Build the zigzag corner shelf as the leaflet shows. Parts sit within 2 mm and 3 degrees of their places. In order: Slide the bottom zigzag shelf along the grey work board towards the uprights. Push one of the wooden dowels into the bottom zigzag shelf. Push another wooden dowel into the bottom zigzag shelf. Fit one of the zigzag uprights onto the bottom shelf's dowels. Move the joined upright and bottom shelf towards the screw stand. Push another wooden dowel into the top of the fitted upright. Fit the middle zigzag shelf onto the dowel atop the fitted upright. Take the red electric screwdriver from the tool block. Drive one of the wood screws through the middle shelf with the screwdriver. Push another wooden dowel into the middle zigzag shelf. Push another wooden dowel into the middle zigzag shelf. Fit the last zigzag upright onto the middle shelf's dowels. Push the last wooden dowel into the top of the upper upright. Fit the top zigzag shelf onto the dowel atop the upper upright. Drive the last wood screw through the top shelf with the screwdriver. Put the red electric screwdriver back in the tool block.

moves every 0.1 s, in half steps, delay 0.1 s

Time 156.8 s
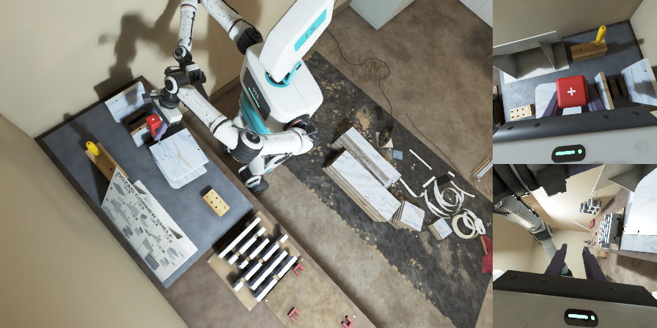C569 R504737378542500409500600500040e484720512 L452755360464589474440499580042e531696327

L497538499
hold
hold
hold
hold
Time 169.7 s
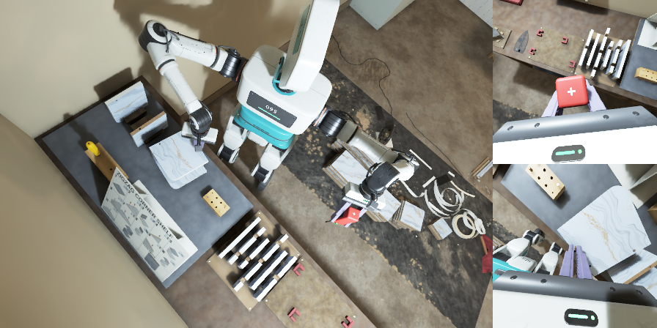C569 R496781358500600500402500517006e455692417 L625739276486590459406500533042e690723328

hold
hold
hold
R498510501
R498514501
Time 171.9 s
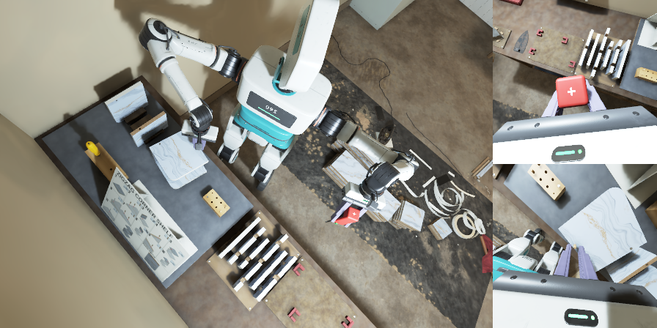C569 R496777358499600500402499517018e456691419 L625739276486590459406500533042e690723328

hold
hold
hold
hold
R500502500
R500510500
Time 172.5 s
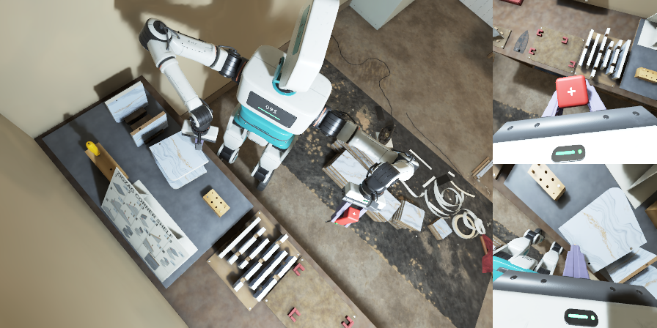C569 R496777358499600500402499517000e456691419 L625739276486590459406500533042e690723328

R498518501
R498520501
R500520500
R500526500
R499530503
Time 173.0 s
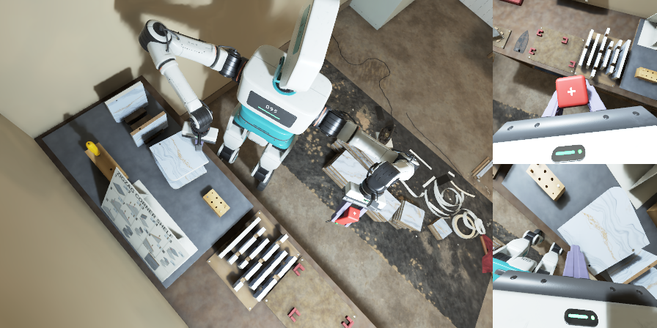C569 R496780358499600499401499517000e455692418 L625738276486590459406500533042e690723328

R497528504
hold
hold
R498494505e503492505
R500466500e508484507
R510452475500490500500e515480486
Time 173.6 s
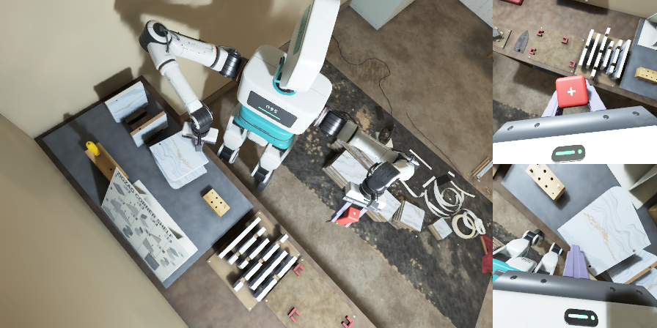C569 R496780358499600500402499517000e455692418 L625739276486590459406500533042e690723328

R525456452500478500510e523480457
R536494424502468499508e530492420
R543532403500460500509e536510393
R546550395500454500500e540526387
R549552395499452498507e545536393
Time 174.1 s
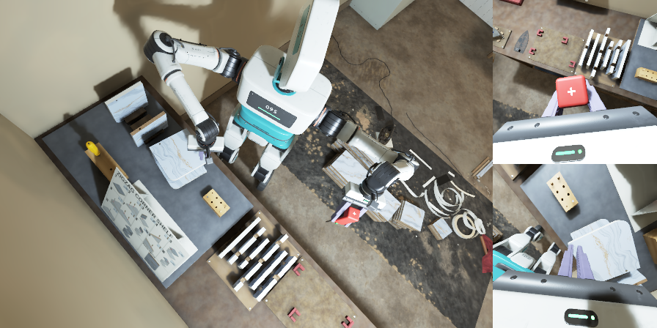C569 R503776342499600501400500495006e462690402 L625739276486590459406500533042e690723328

R549552395497454499500
R546552395497454499507
R546552395497454499500
R547554396497454499500
R542556405496458500500
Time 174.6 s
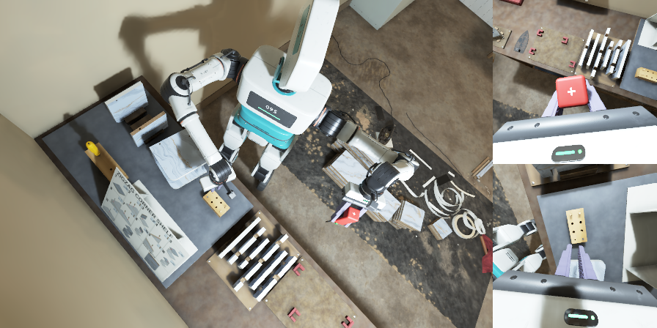C569 R516790314500600502412501453017e477703374 L625739276486590459406500533042e690723328

R534558420496466502500
R520556450496478502500
R507550479497490499503
R498528492
hold
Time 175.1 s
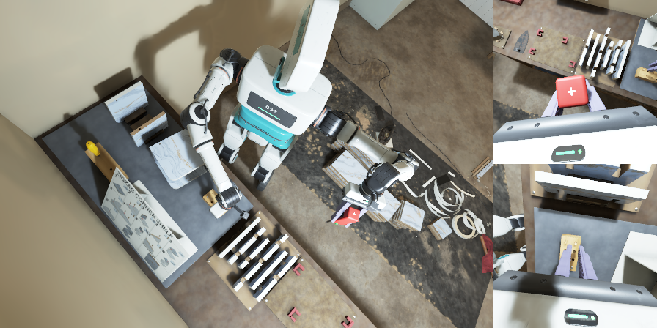C569 R524805297500600501428501431017e491718361 L625739276486590459406500533042e690723328

R500500500
hold
hold
hold
hold
R500516500
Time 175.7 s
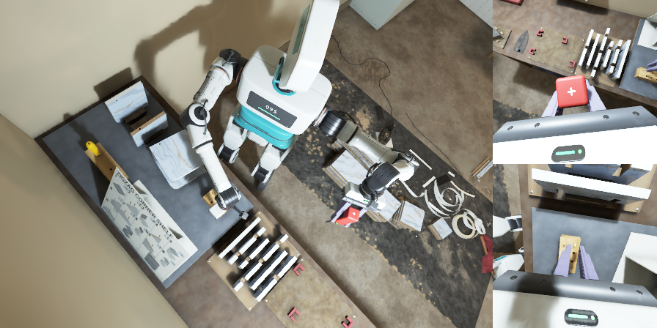C569 R524806296500600500427500431020e491719361 L625739276486590459406500533042e690723328

R499530498
R499534498
R500530500
R500526500
R500524500
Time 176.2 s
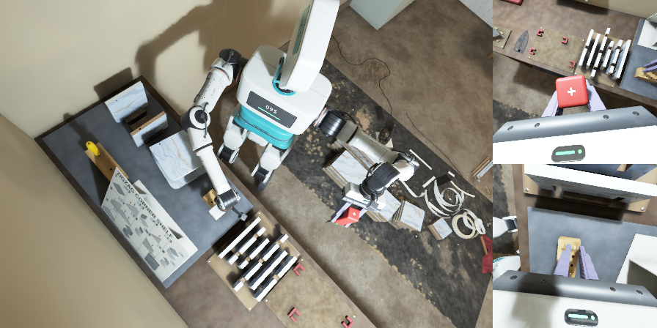C569 R524813296500600500427500431020e492723360 L625739276486590459406500533042e690723328

R500514500
hold
hold
R500500500498500501481
R500500500
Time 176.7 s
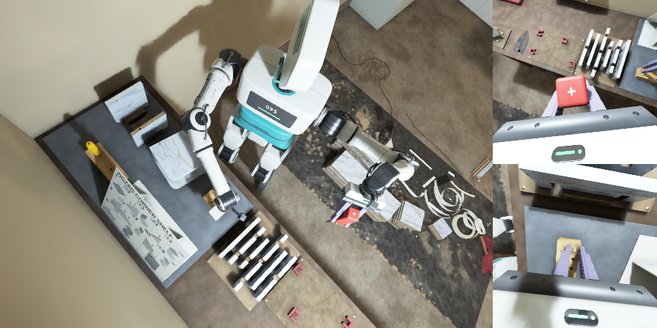C569 R524816296500600500427500431020e492725360 L625739276486590459406500533042e690723328

hold
hold
hold
hold
hold
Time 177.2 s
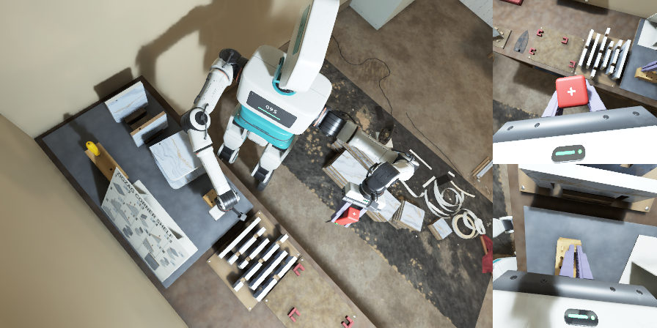C569 R524816296500600499427500431006e492724360 L625739276486590459406500533042e690723328

hold
hold
R500472500
R498442505
R489422523502508499500e478438520
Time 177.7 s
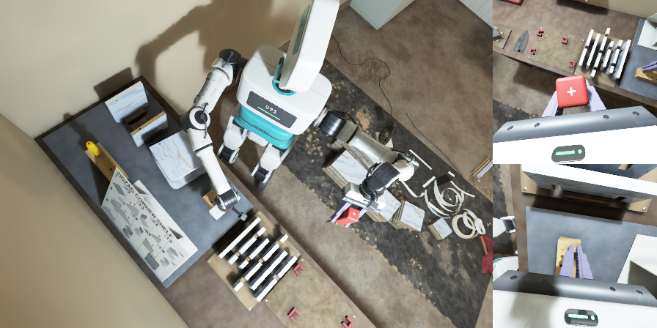C569 R524812296500600499427499431006e491723360 L625739276486590459406500533042e690723328

R478416545502518499500e461428533
R469414563502526499500
R463418574502530499500
R461420580503532501500
R460420582503532501500
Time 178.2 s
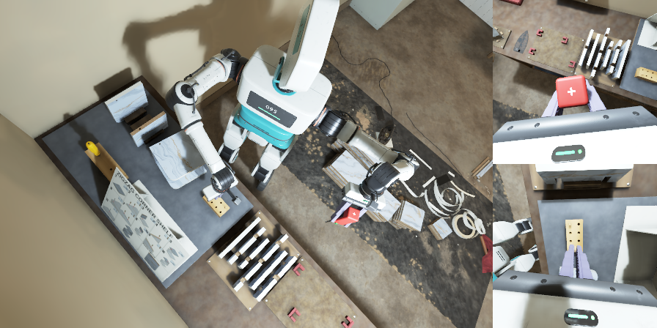C569 R516789311500600499415499448006e480705371 L625739276486590459406500533042e690723328

R460422585502532499500
R458426586502534499500
R454436592502534499500
R451448598503534501500e459468598
R448464602503534501500e460480605
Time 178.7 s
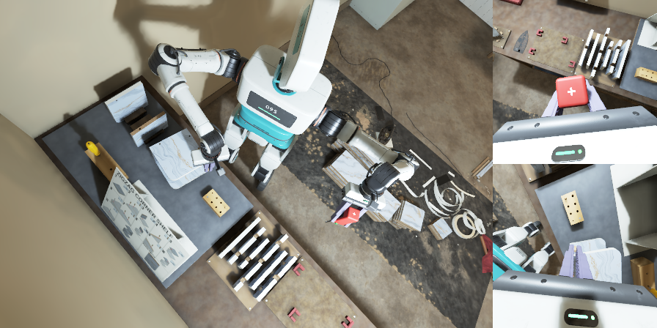C569 R505770335500600499403499476006e466691395 L625739276485590459406500533042e690723328

R447476605502534499500e460496609
R446488607504534498500e459510612
R446496607504532500500
R450506601503530501500
R455516589503526501500
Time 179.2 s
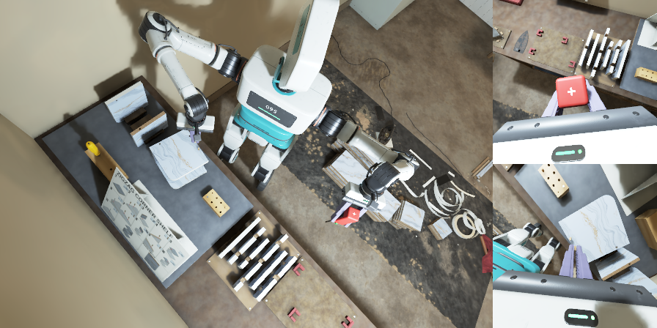C569 R491765363500600499400500507006e455691426 L625739276486590459406500533042e690723328

R470528557503518501500
R486534525
R495526507
hold
hold
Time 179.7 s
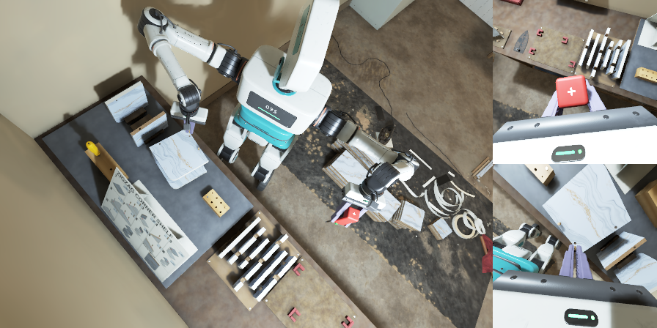C569 R485771373500600500402499517006e450700439 L625739276486590459406500533042e690723328

hold
hold
R498516501
R499532503e490524498
R499538503
R498532501499502498500
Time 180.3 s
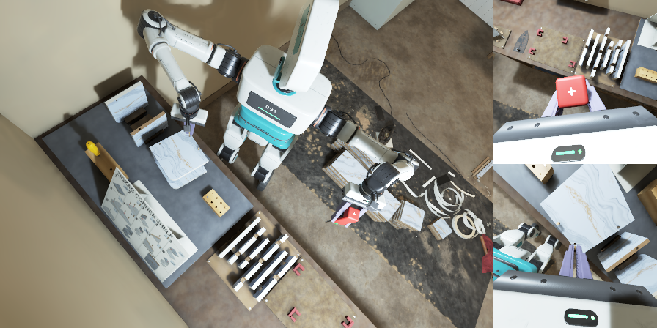C569 R485776374500600500401499517006e449702439 L625739276486590459406500533042e690723328

R500524500
R500516500
R500514500
R500514500
hold
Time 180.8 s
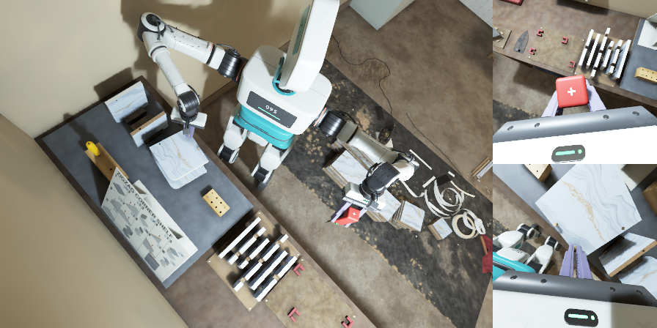C569 R485781373500600500402500518006e448706439 L625739276486590459406500533042e690723328

hold
hold
R498510501
R498514501
hold
R498510501500500500512
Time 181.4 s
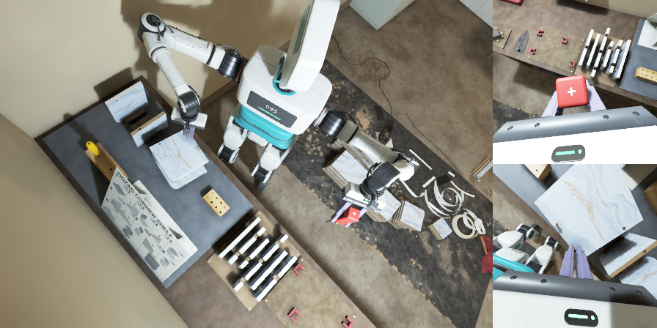C569 R485782373500600500402500518006e448706438 L625739276486590459406500533042e690723328

L498498501
hold
hold
hold
hold
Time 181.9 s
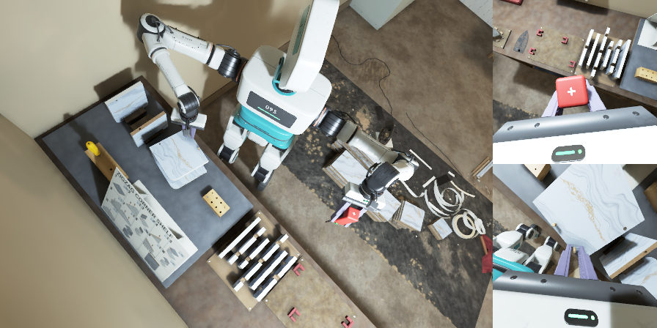C569 R485784374500600500402500518018e448706438 L625739276486590459406500533042e690723328

R503496501
R500484500
R500472500
R500470500
R500474500
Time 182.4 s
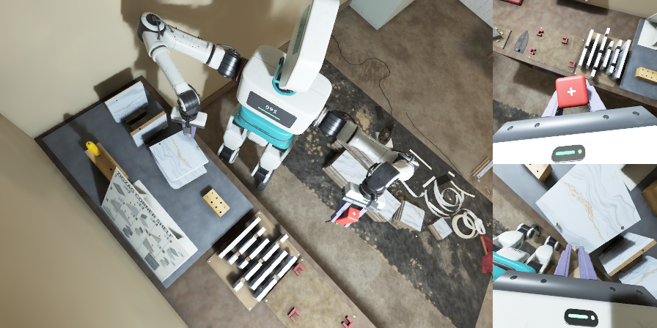C569 R485780374500600500402500518018e448706439 L625739276486590459406500533042e690723328

R500486500
hold
hold
R500500500500500500482
hold
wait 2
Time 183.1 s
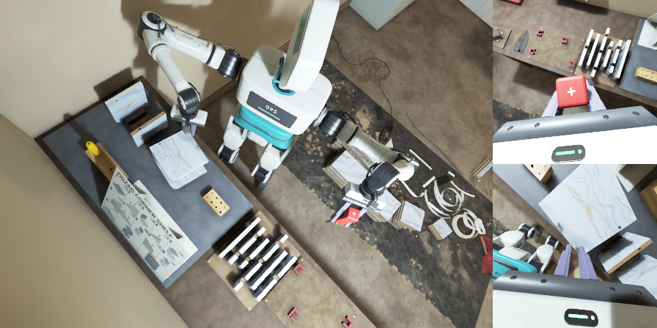C569 R485777373500600500402500518018e449705439 L625739276486590459406500533042e690723328

hold
hold
hold
R498508501
R498518501
R501522502
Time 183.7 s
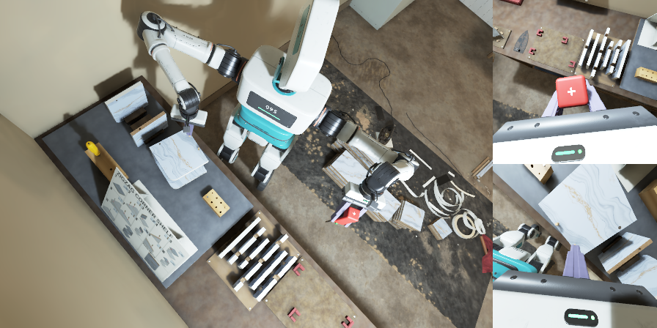C569 R485778373500600500402500518000e448705439 L625739276486590459406500533042e690723328

R501520502
R499526503
R499532503
R499528503
hold
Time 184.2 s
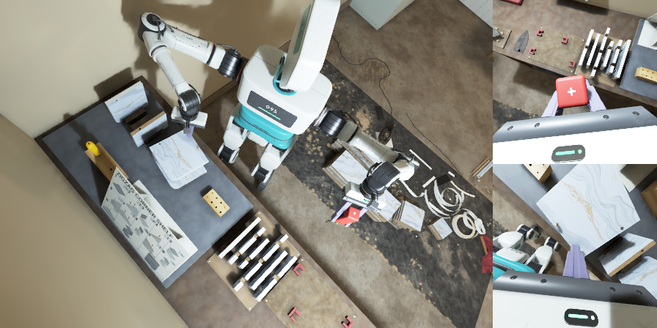C569 R485780373499600499402500518000e448706439 L625739277485590459406500533042e690723328

hold
R499500503
R498474505
R487446506504504498500
R475436512505512497511
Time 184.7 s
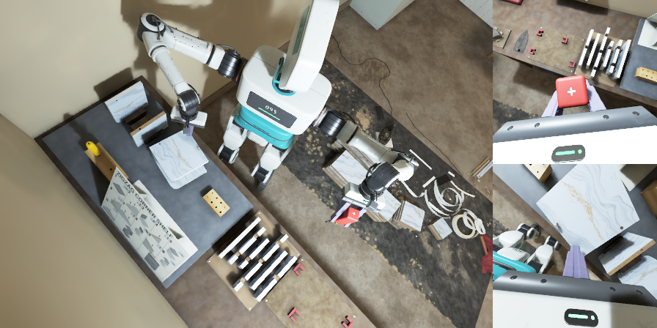C569 R485779374500600500402500518000e448706439 L625739276486590459406500533042e690723328

R445470525511524495500
R416510537514534493519
R403532544516538492500e496540542
R403536544518540491528
R405534543518540491500
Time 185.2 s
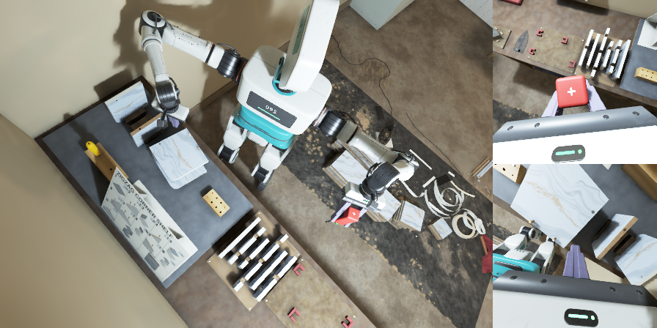C569 R468774381507599509409503541000e448712448 L625738276486590459406500533042e690723328

R407536542519538493522
R414536538515536495500
R427536532513530496500
R454538520510518497500
R479536508504508500500
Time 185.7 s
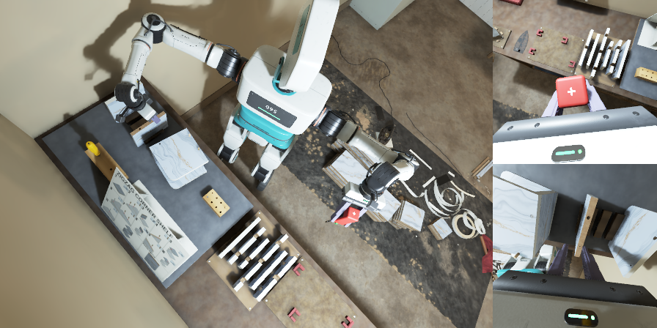C569 R445783392521596519429502570034e447719452 L625739276486590459406500533042e690723328

R492522502
hold
R500502500
hold
hold
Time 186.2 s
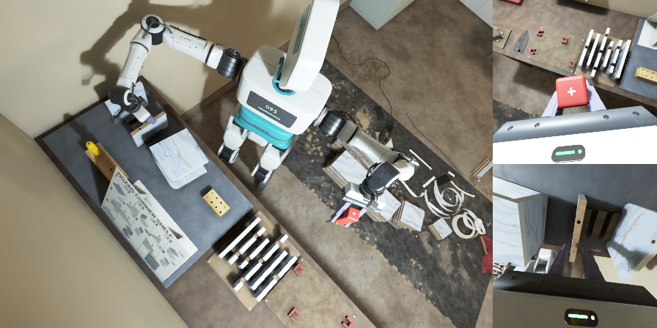C569 R442788393522595520431500572034e447720451 L625739276486590459406500533042e690723328

hold
R500520500e498514501
R500542500e497520499
R500556500501500502500
R499558498
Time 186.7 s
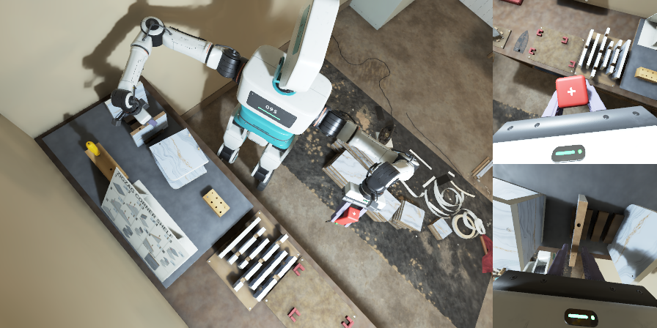C569 R442794393522595521431500572034e447722451 L625739276486590459406500533042e690723328

R500558500
R500556500
R500550500
R498540501e497520499
R498522501e500516504
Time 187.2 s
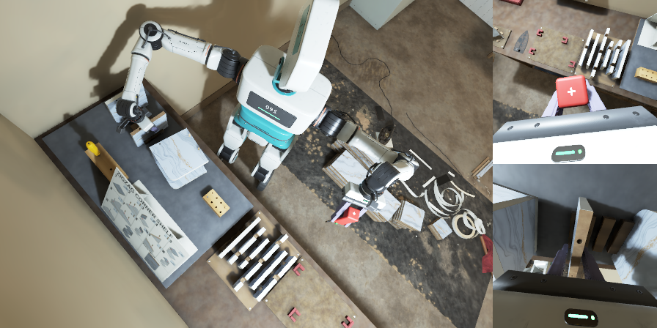C569 R442809393521595521431499572034e446724449 L625739276486590459406500533042e690723328

Re500502500
hold
R500498500500500500466
R500500500
hold
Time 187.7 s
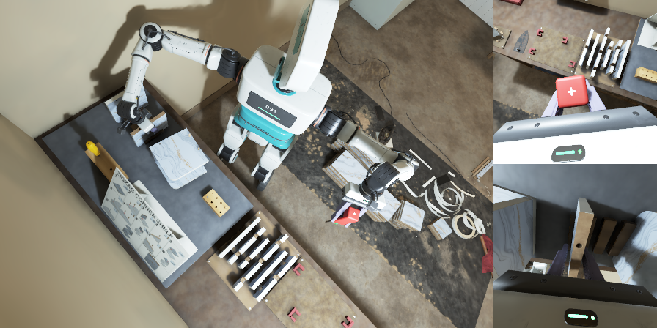C569 R442811393521595521431499572033e446726449 L625739276486590459406500533042e690723328

hold
hold
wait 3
R500470500
R500436500500498500500
R500408500498486501500
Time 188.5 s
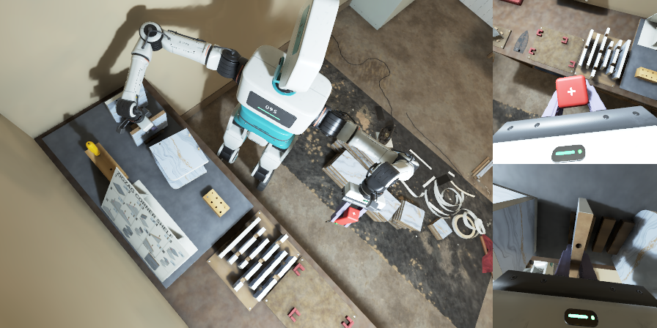C569 R442807393521596521431499572017e446726449 L625739276486590459406500533042e690723328

R501392502500474500500
R499380503502460499500
R500378500502450499500
R506388495500448500500e500464478
R515402490500450500500e504448476
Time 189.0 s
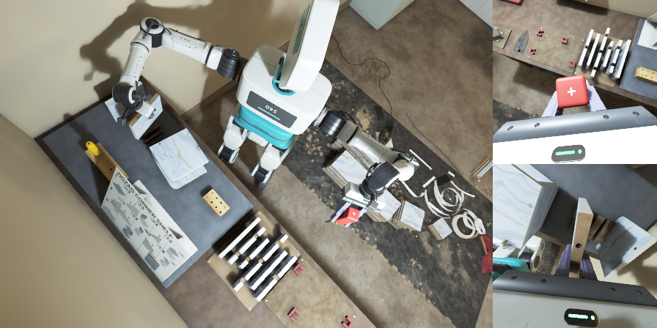C569 R442776393513596526411500545017e446721449 L625739276486590459406500533042e690723328

R530418480502448499500e507438470
R551434468502444499500e509438460
R573454453500444500500e509446451
R590476442500444500500e511450437
R598492436499446498500e514454424
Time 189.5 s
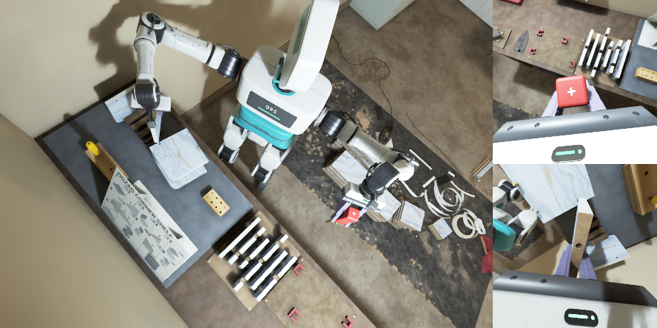C569 R456758384497595530400499495017e448706440 L625739276486590459406500533042e690723328

R600498432499446498500e519456417
R599500435499448498500e526460413
R597500439499452498500e532466415
R574510452498464496500e526480431
R545524469498480496500
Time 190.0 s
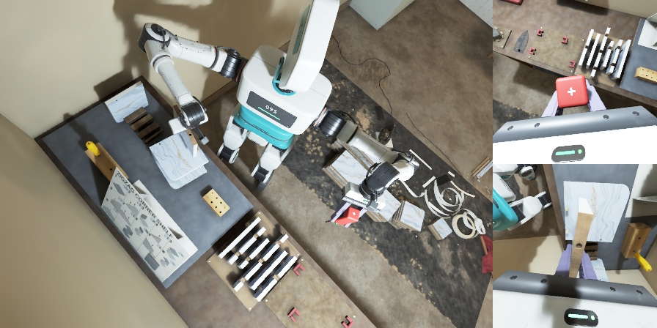C569 R482758367483595526414499448017e454694417 L625739276486590459406500533042e690723328

R519524484499492498500
R506512495
R502502499499500498500
hold
hold
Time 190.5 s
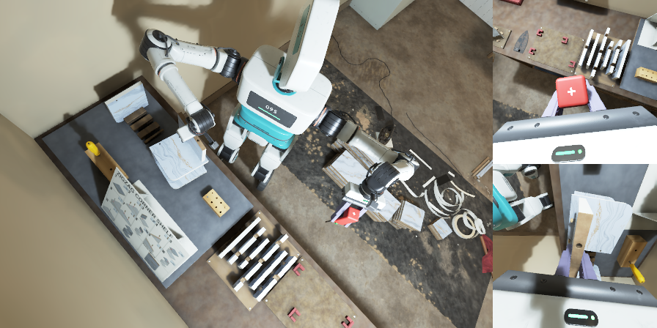C569 R486762364483595525418500443017e456694410 L625739276486590459406500533042e690723328

R503498501
R516500510
R529504517
R522510513
R510516506501500502500
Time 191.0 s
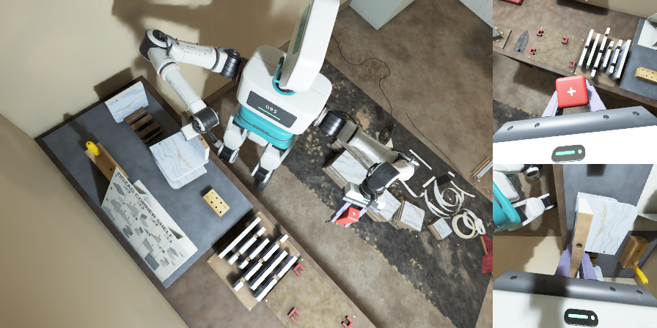C569 R490763366483595524418500443017e456693410 L625739276486590459406500533042e690723328

R503518501
R500516500
R500508500
hold
hold
hold
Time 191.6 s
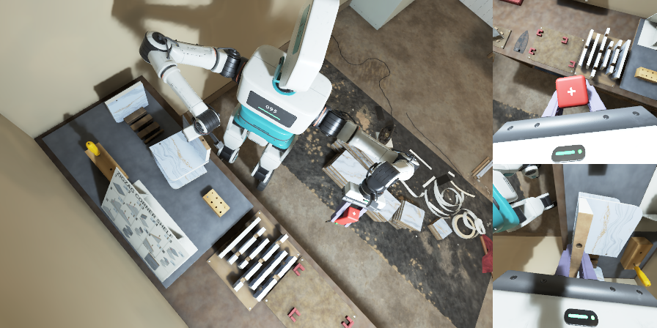C569 R490766367482595525418499443017e456694409 L625739276486590459406500533042e690723328

R500510500
R500520500
R500526500
R501532502
R501536502
R499540503
